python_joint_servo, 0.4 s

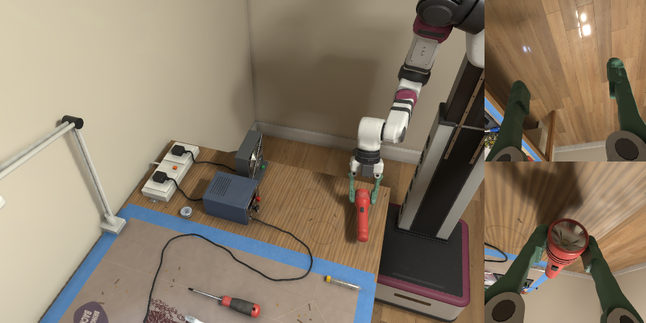R joints -27 2 113 13 -64 -18, 271 -285 804, 42 9 -90, -16 99 3, 41. L joints 53 6 62 11 -113 13, 562 211 1013, 0 0 -100, 0 100 0, 100. Torso joints 872. Camera 1013 -307 1703, -62 -30 -72, -36 93 -8
right.servo_j([-0.474, 0.038, 1.975, 0.223, -1.108, -0.317])
right.gripper.move(0.041)
left.servo_j([0.917, 0.111, 1.091, 0.197, -1.964, 0.228])
left.gripper.move(0.100)
torso.move(0.872)

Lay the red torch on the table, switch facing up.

right.servo_j([-0.376, 0.142, 1.902, 0.208, -1.069, -0.511])
right.gripper.move(0.032)
left.servo_j([0.917, 0.110, 1.090, 0.196, -1.964, 0.228])
